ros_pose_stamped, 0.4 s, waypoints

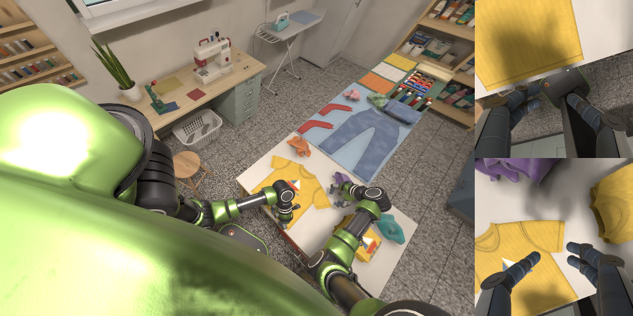R 551 -299 952, 0 0 -100, -67 -75 0, 40, tips 0 -29 146, 12 27 147, -12 27 147. L 306 -78 941, 0 1 -100, -67 -74 0, 39, tips 0 29 146, 12 -28 147, -12 -28 147. Base. Head 31 61. Camera 90 31 1794, 42 25 -87, 51 -86 0
right_pose: {position: {x: 0.5507, y: -0.2989, z: 0.9524}, orientation: {x: -0.934, y: 0.357, z: 0.000, w: 0.001}}
right_gripper: {position: 0.0397}
right_thumb: {thumb_x: 0.0000, thumb_y: -0.0293, thumb_z: 0.1456}
right_index: {index_x: 0.0115, index_y: 0.0275, index_z: 0.1466}
right_middle: {middle_x: -0.0115, middle_y: 0.0275, middle_z: 0.1466}
left_pose: {position: {x: 0.3055, y: -0.0776, z: 0.9414}, orientation: {x: -0.934, y: 0.357, z: 0.001, w: 0.003}}
left_gripper: {position: 0.0392}
left_thumb: {thumb_x: 0.0000, thumb_y: 0.0286, thumb_z: 0.1456}
left_index: {index_x: 0.0115, index_y: -0.0277, index_z: 0.1465}
left_middle: {middle_x: -0.0115, middle_y: -0.0277, middle_z: 0.1465}
base: {forward: 0.0000, left: 0.0000, turn_left: 0.000}
head: {pan: 0.536, tilt: 1.061}

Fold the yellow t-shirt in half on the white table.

right_pose: {position: {x: 0.5504, y: -0.2992, z: 0.9531}, orientation: {x: -0.934, y: 0.357, z: 0.000, w: 0.002}}
right_gripper: {position: 0.0401}
right_thumb: {thumb_x: 0.0000, thumb_y: -0.0288, thumb_z: 0.1459}
right_index: {index_x: 0.0115, index_y: 0.0278, index_z: 0.1467}
right_middle: {middle_x: -0.0115, middle_y: 0.0278, middle_z: 0.1467}
left_pose: {position: {x: 0.3063, y: -0.0779, z: 0.9411}, orientation: {x: -0.934, y: 0.357, z: 0.001, w: 0.003}}
left_gripper: {position: 0.0395}
left_thumb: {thumb_x: 0.0000, thumb_y: 0.0289, thumb_z: 0.1457}
left_index: {index_x: 0.0115, index_y: -0.0280, index_z: 0.1470}
left_middle: {middle_x: -0.0115, middle_y: -0.0280, middle_z: 0.1470}
base: {forward: 0.0388, left: -0.0104, turn_left: 0.222}
